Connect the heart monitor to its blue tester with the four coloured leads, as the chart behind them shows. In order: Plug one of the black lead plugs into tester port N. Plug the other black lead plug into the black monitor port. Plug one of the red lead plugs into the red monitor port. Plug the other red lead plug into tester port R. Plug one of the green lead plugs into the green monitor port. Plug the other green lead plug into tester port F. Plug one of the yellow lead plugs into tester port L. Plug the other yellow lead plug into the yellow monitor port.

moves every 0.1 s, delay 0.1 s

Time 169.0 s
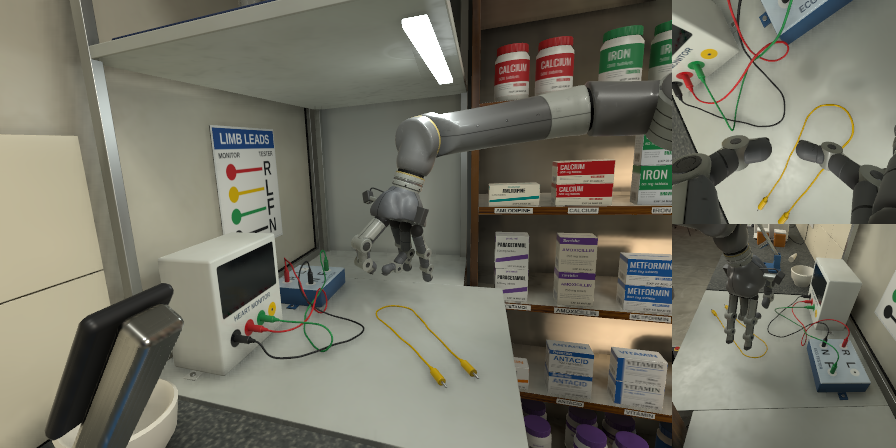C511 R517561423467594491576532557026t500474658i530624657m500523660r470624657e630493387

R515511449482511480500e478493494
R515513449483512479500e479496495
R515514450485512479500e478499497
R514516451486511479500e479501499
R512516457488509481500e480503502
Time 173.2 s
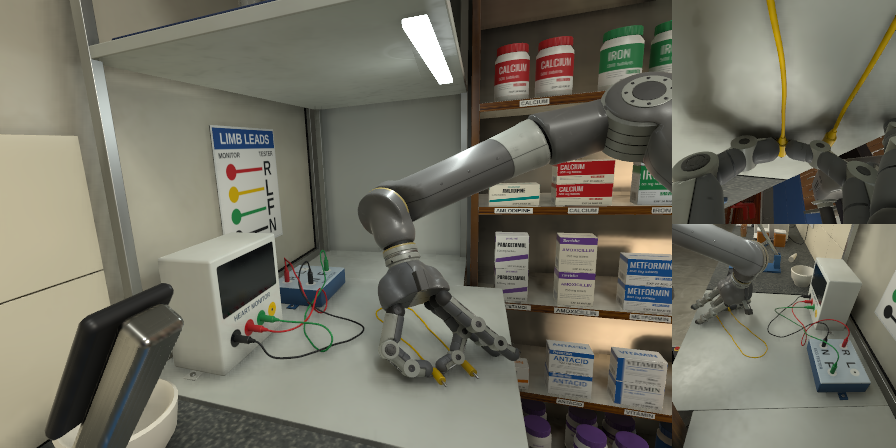C511 R533586377518586453598489519005t500483658i530616664m500511660r470611668e611495387

R500487504503493496500i500492505r500502498
R502488510505485498500i500492505m500492496r500501499
R503491515506478501500i500492505m500491495r500501500e489495492
R504495518506473503500t500505497i500492505m500492495r500501499e492495493
R505498520506469503500t500506497i500492504m500490495e493494492
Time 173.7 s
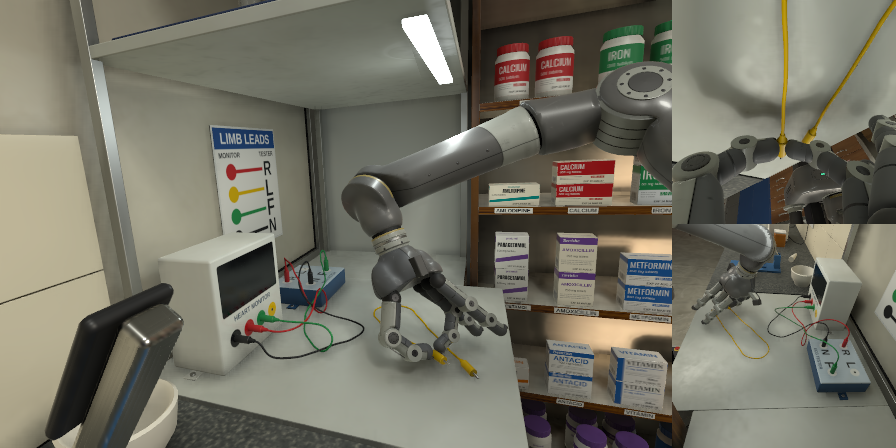C511 R534580383531589467589485543005t500483658i530605672m500511660r470608670e605492383

R505498520505468501500t500507496m500489494r500498501e492493491
R505498520505468500500t500508496m500488493r500495503e492493491
R505499520504468498500t500509495i500496501m500487492r500494503e492494491
R506500519503469496500m500486492
R504502518502471494500i500498501r500496502
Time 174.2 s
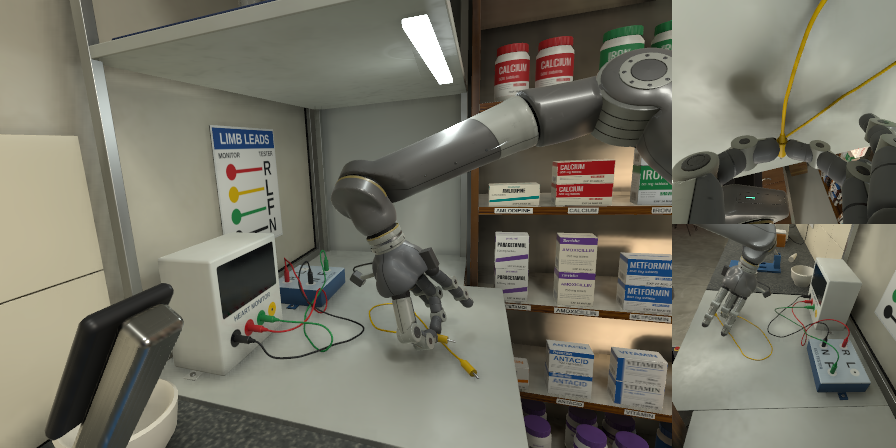C511 R537580395542591497548481586005t500483658i530596675m500511660r470603673e601489379

R504503517502474493500r500495502
R504505515502477493500
R504505513501480494500r500496502
R503504510501484495500r500496501e496501500
R502503507500489496500
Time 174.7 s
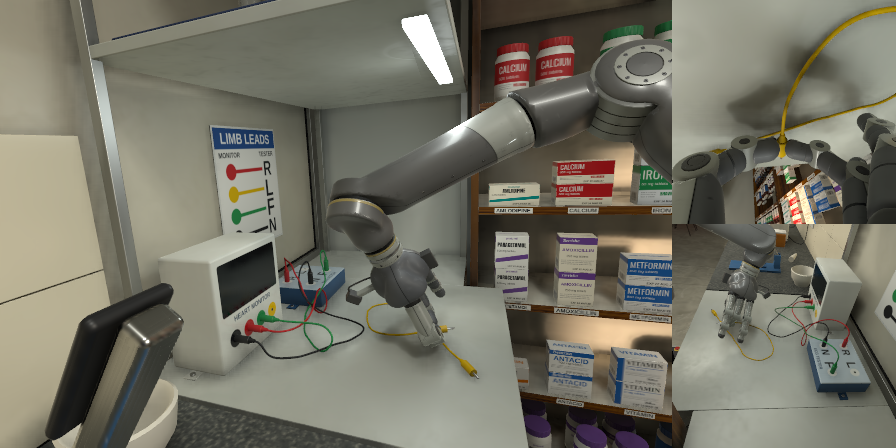C511 R539582404548585520503476597005t500483658i530595676m500511660r470597675e597487375

R501502504500495498500t500508496i500499500m500488493r500498501
Rt500507496m500489494
Rt500504497i500499501m500493496r500499501
Rr500499500
hold
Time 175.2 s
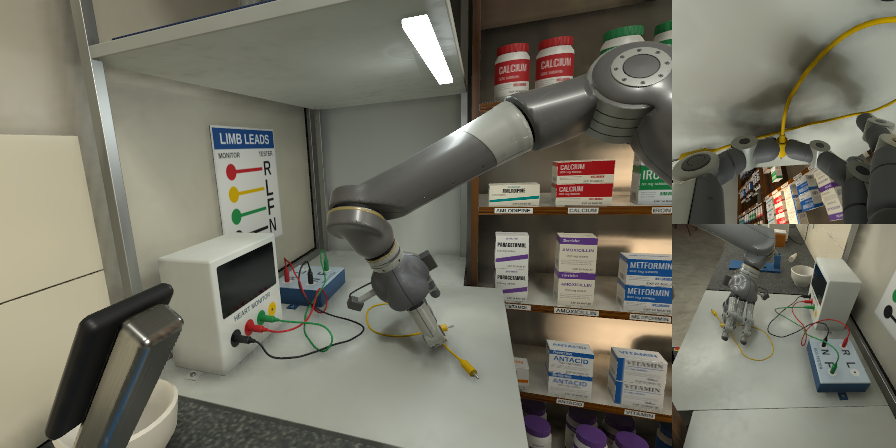C511 R539582406549584523495476597005t500483658i530594676m500511660r470594677e596488375

R501503500499499505500
R502507500499497510500
R503506500499498508500t500505497i500501499r500501500
R500503499t500504498m500494497
R499502500t500501499i500501500m500498499
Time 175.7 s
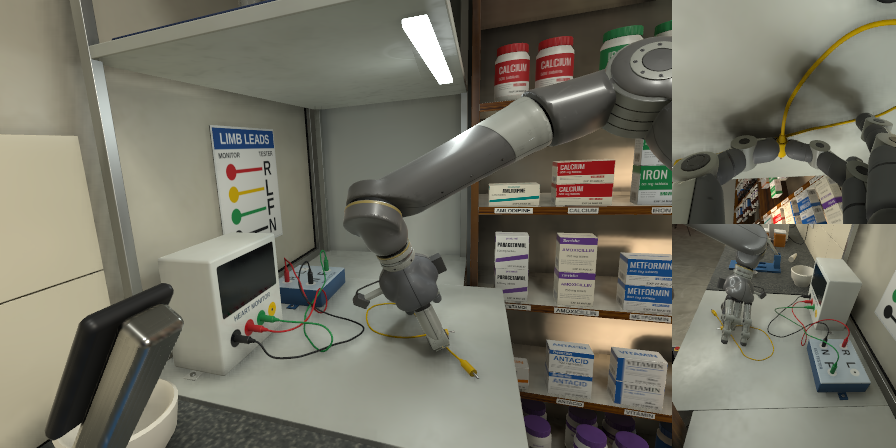C511 R540585406540589523495477597005t500483658i530594677m500511660r470594676e602486376

R500501500t500499500i500500501m500501500r500499500
Rt500498500i500499501m500502500
Rt500496500m500504500
Rt500495500i500503498m500507500r500504498
Rt500498500i500515492r500515492
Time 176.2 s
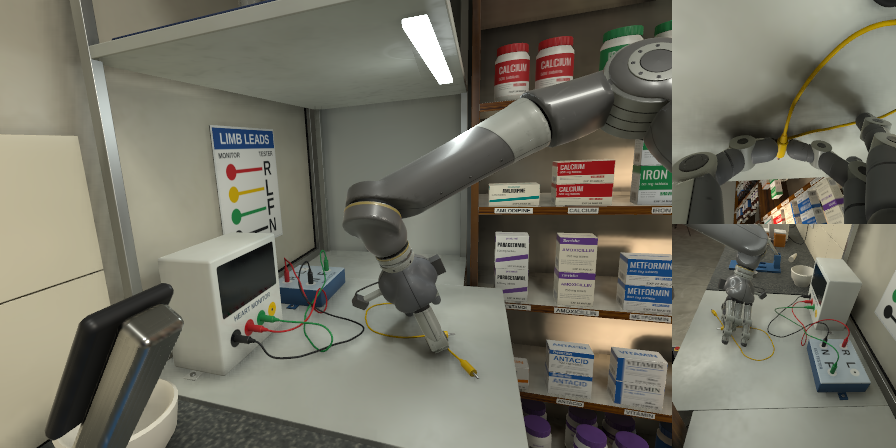C511 R540585406540589523495477597010t500480658i530594677m500514660r470593676e602486377

Ri500517491r500522488
Ri500516490r500521488
Ri500512491r500513491
Ri500509493r500510492
Ri500511491
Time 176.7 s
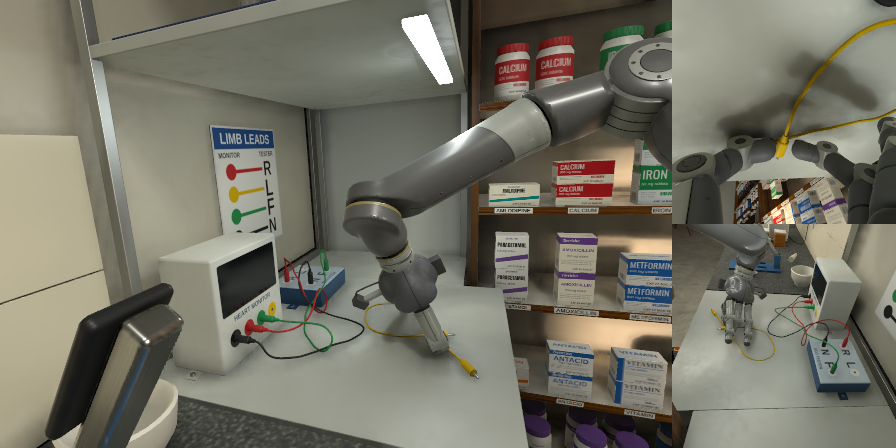C511 R540585406540589523495477597016t500479658i530615665m500519661r470618663e602486377

hold
Rr500502498
Ri500503498
R500500500499501499500r500501499
R500501502495506495500
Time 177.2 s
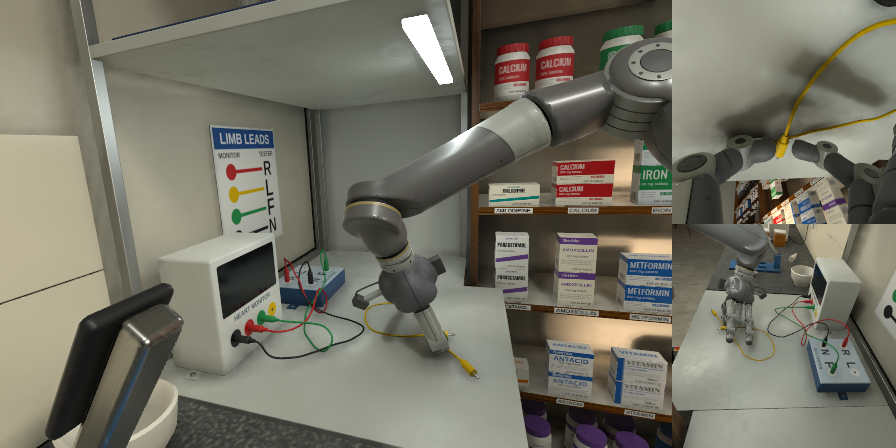C511 R540585406540589523495477597016t500479658i530624657m500519661r470624658e602486377

R499502503490510491500
R498504502490509492500
R499504500494506494500
R500501500497503496500
R500501500499501499500t500504500m500495500
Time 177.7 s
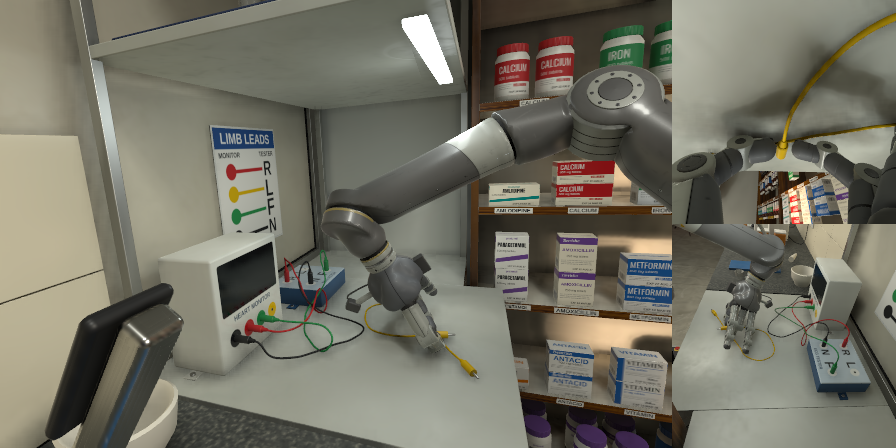C511 R539586406553585505507490599016t500479658i530625657m500519661r470625657e593493380

Rt500505500
R501500500m500494499
Rt500504500m500494499
Rt500501499i500499501m500496498r500499501
Rt500504497i500496504m500491495r500494505
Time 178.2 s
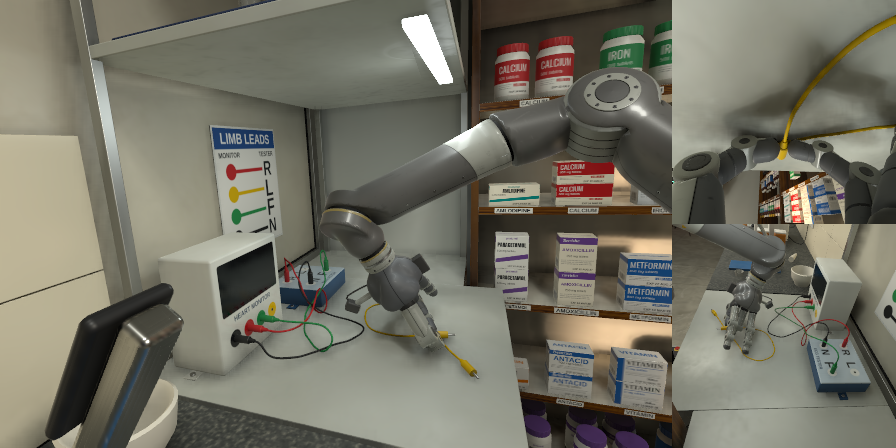C511 R539586406553585504507490599008t500483658i530625657m500514661r470625657e592494380

Rt500507495i500493506m500487492r500493506
R500500500t500507496i500491507m500488493r500492506
Rt500507496i500489509m500487493r500492506
Ri500489508m500487493r500492506
Rt500508496i500490507r500492505
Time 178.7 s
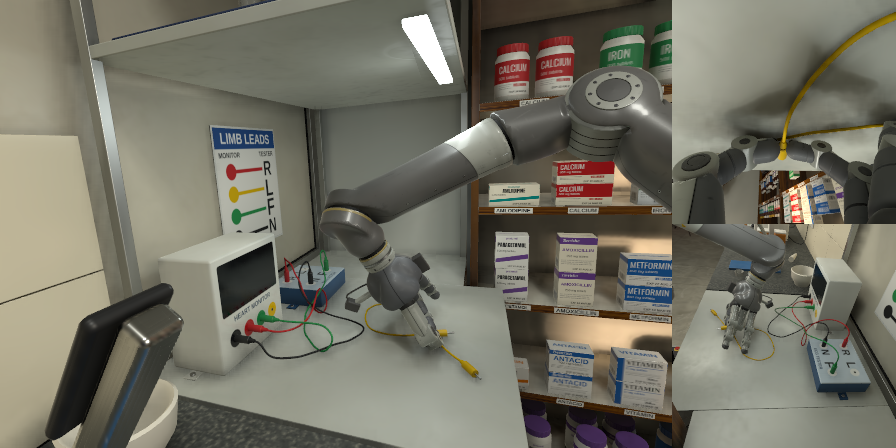C511 R539586406553585506507489599006t500483657i530618663m500513659r470615665e592494380

Ri500490507r500492505
Ri500492506r500492505
Rr500492505
Rr500492505
Rr500492504
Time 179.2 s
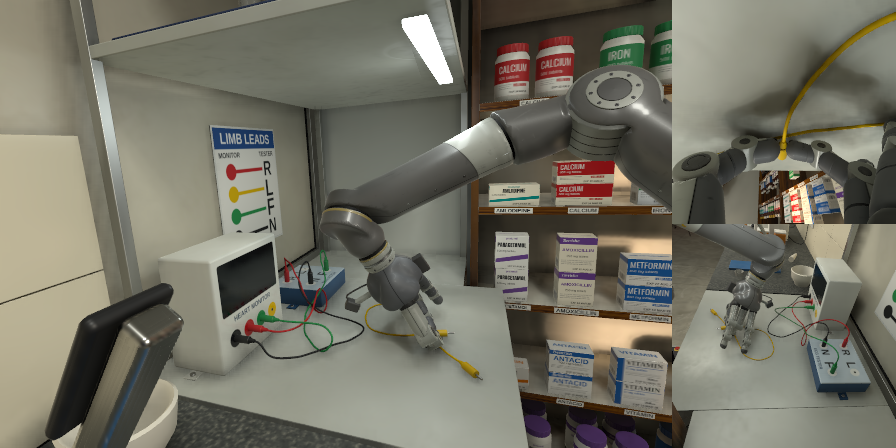C511 R539586406553585506507488599006t500483657i530618663m500513659r470603672e593493379

hold
R501499499
R500496500r500497501
R499491503498500501500
R498486506500500503500i500492505
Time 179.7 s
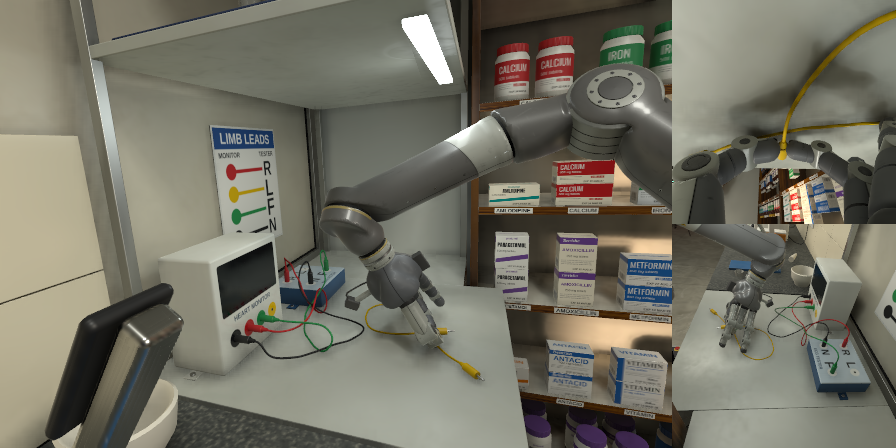C511 R539585406553585505507489599006t500483657i530613667m500513659r470595676e593493379

R496480514502501508500t500507496i500494504m500488494e514493500
R492476524503501513500t500504498i500494504m500492497
R489475535504501518500i500494503m500493497
R485475541506502522500i500497502
R484476546507502526500m500491496e538497508
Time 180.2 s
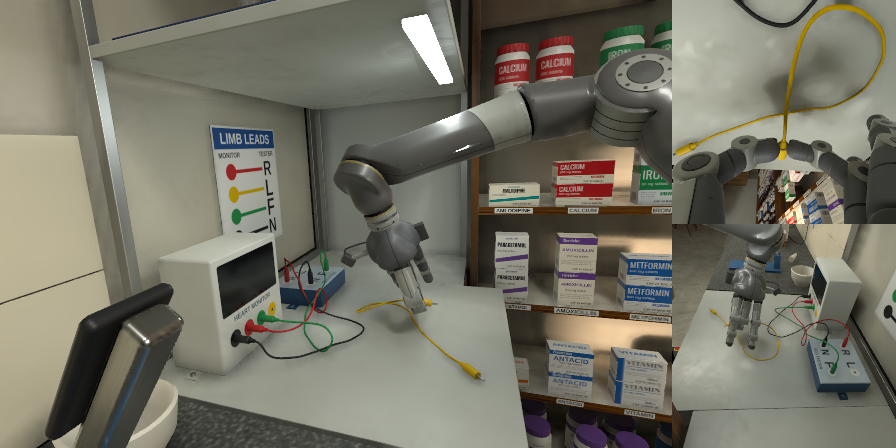C511 R534573419532594510511486598006t500483658i530603673m500513660r470594676e601489379

R483477548507502528500t500505497i500498501m500490495e541502512
R481477549507502528500t500506497i500500499m500489494e539506513
R478478548507502528500t500507496i500501499m500487493e535511514
R476480547506502529500t500508496i500498501m500486492e533517516
R474481546506502529500i500495502e530522519
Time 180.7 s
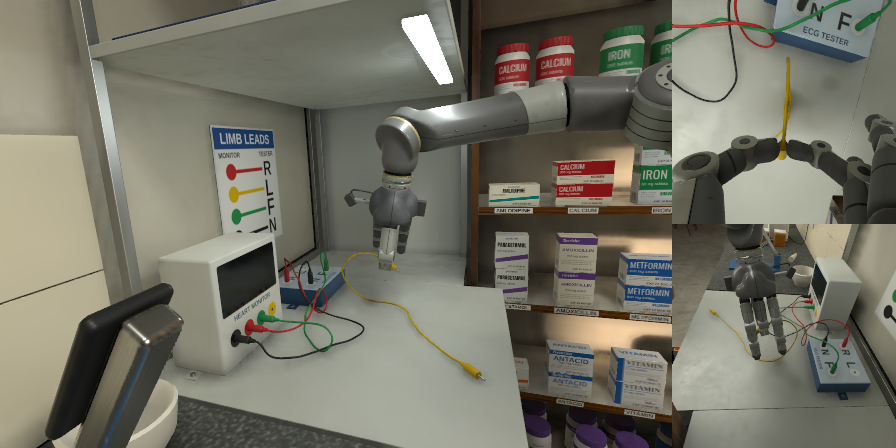C511 R521560446482596521523483596006t500483658i530603673m500512660r470594676e620491385

R470482544506502529500i500496502
R467483543505502529500i500497501
R464486541504501528500i500496501
R463488539504501525500e501540523
R460492536504501522500
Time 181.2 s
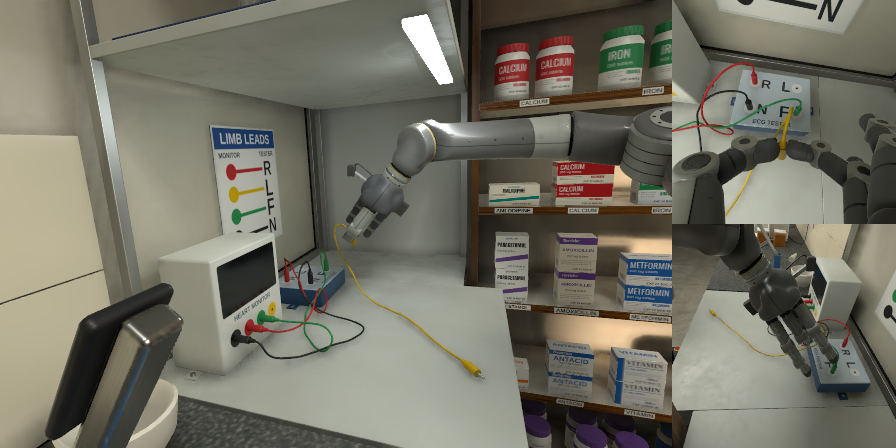C511 R503550470439573529533491594006t500483658i530596676m500512660r470594676e629506396

R457496532503501519500
R457503528503501514500
R459509524502501510500
R465516519502500507500
R471523514501500505500
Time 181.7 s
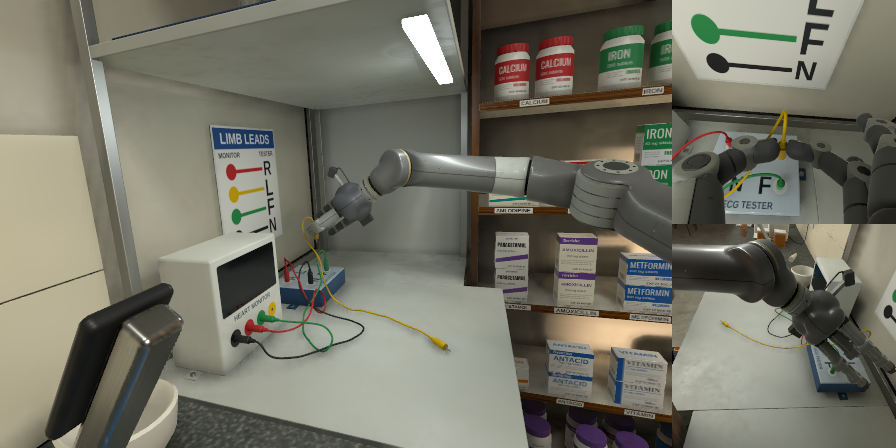C511 R480550486422554532536497593006t500483658i530594676m500512660r470594676e614525405

R479525509
R486524505
R493519502t500507497m500489494e495514502
R497513500t500504498i500499501m500493496
R499507499m500494497
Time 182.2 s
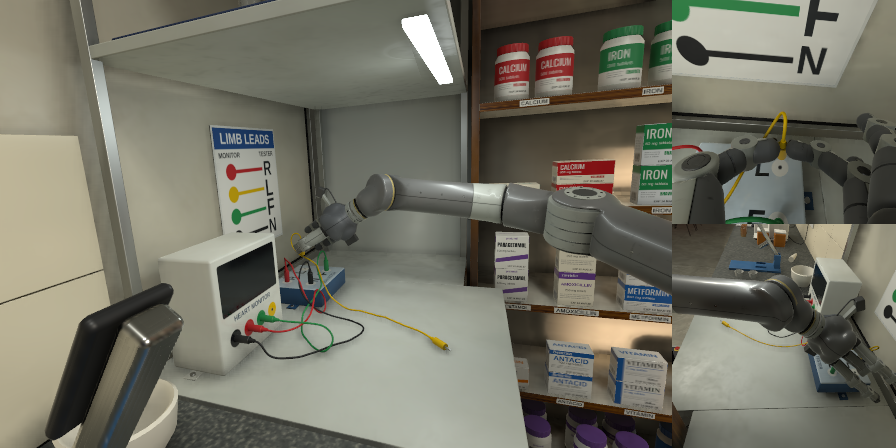C511 R472562490420551532536497593006t500483658i530594676m500512660r470594676e604536406

hold
R500500500i500501500
Ri500501500
hold
hold
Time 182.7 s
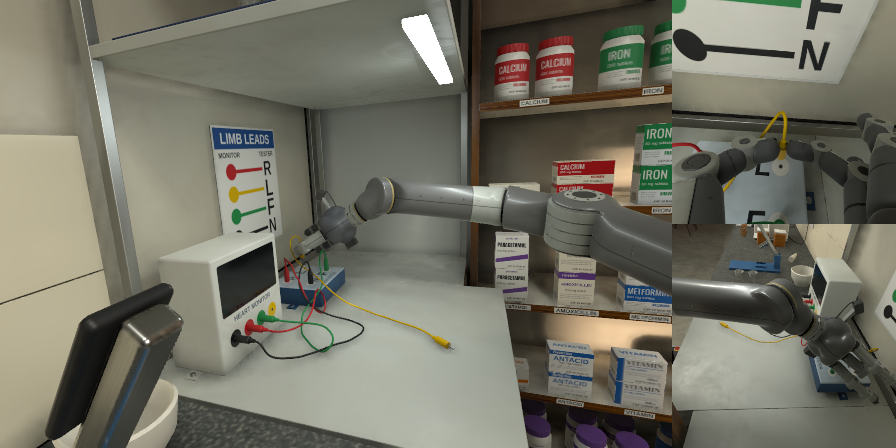C511 R472563490420551532536497593006t500483658i530595676m500513660r470594676e604537406

hold
hold
hold
hold
hold
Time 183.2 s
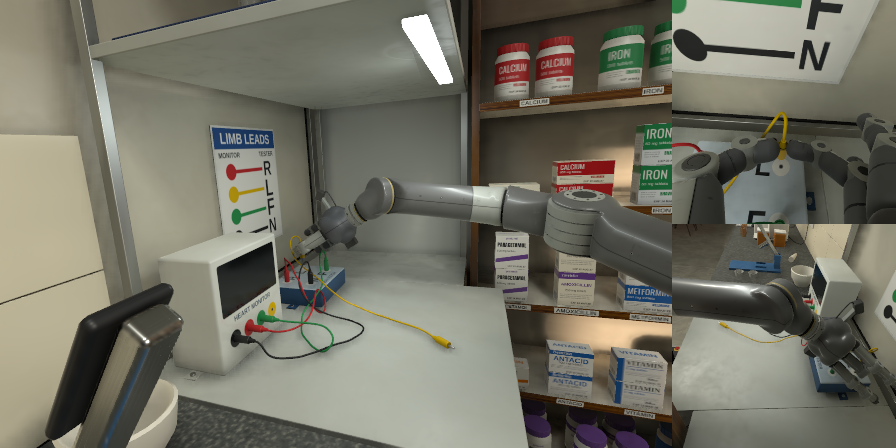C511 R472563490420551532536497593006t500483658i530595677m500513660r470594676e604537406

hold
R502505500502500500500i500501499m500492496r500501500
R504510500t500506497m500489494r500502499
R504510500501500500500t500507496m500488493r500501500
R501508500
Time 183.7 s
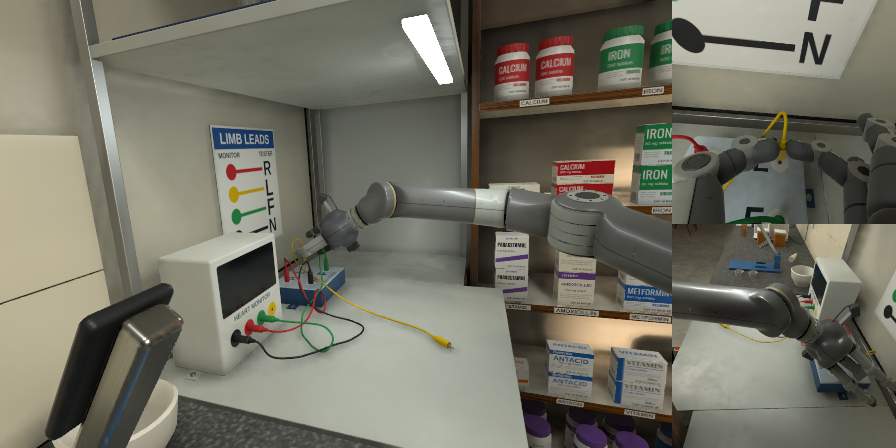C511 R473565490420550533536495593006t500483658i530595676m500512660r470595676e606537407

R499507499i500499500r500499500
R500506500
R500505500
R500504500
R500505500
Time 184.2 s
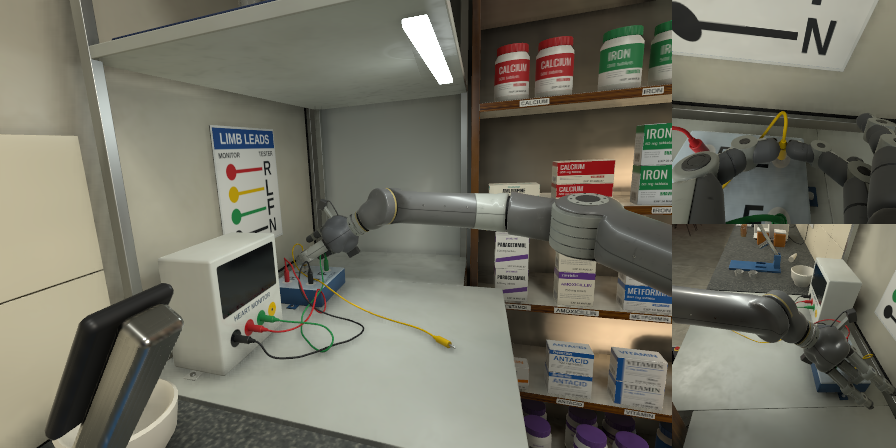C511 R473569490420550533536495593006t500483658i530594676m500512660r470594676e607539407

R501506501t500509495m500486492
R501506501t500510495m500484491
R500505501t500512493m500481489
R500505501t500513493m500479488
Rt500514492m500477486
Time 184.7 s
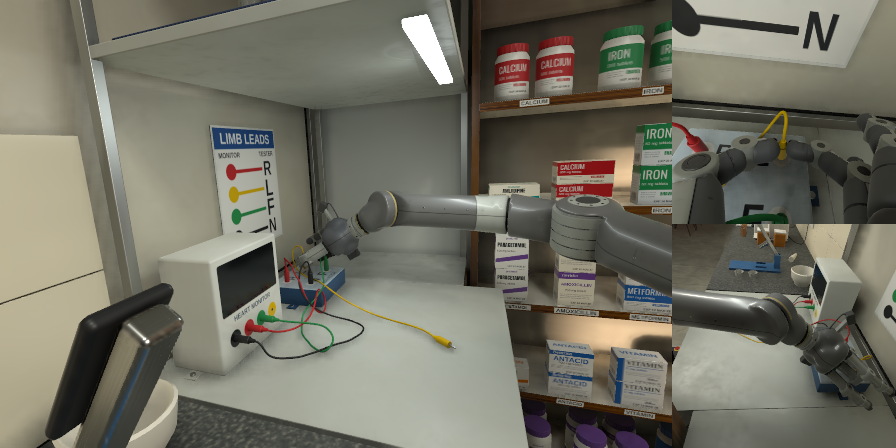C511 R473570490420550533536495593006t500483658i530594676m500512660r470594676e607540407

Rt500515491m500476485
hold
Ri500501500
R500503501t500511493i500508497m500482489r500508497
R500501501t500504497i500516491m500494496r500517491
Rt500499500i500522487m500503500r500522487
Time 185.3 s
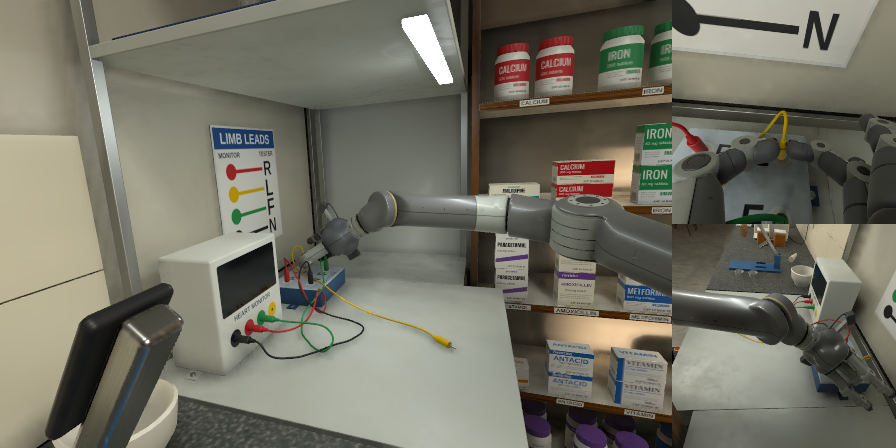C511 R473570490420550533536495593006t500483658i530599674m500512660r470599674e607540407

R500500501t500498500i500520487m500505500r500520486
R500497500i500514490m500505500r500515489
R500493500501500500500t500498500i500508493r500509493
R499491501m500501500
R498492501501500500500t500499500i500504496r500501499
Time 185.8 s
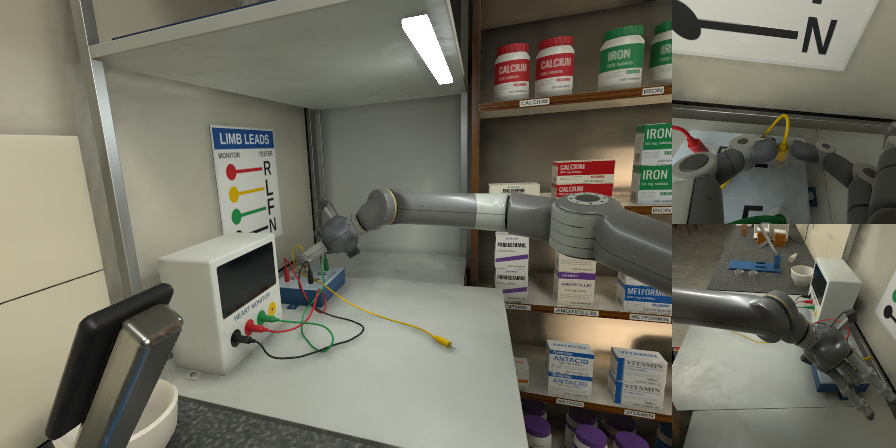C511 R473568490420550534536494593013t500481658i530622660m500518660r470624657e607539407

R498496500m500499500
Rt500500501
R500499500r500502498
Rt500501500
Rt500504500i500503497m500496500r500502498
R500499500t500505500m500495500
